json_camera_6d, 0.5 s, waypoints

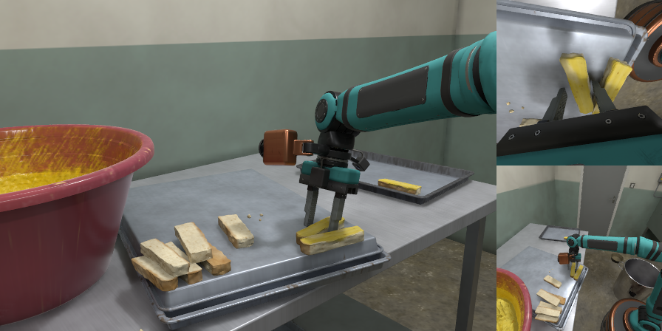R 146 119 906, -17 98 7, 71 17 -68, 48. Camera 442, -3 -96 -27
{"arm": {"position": [0.146, 0.119, 0.906], "rotation": [0.684, 0.064, 0.726, 0.710, 0.168, -0.684], "gripper": 0.048}}

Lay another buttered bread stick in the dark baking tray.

{"arm": {"position": [0.146, 0.104, 0.902], "rotation": [0.685, 0.064, 0.726, 0.710, 0.168, -0.684], "gripper": 0.024}}
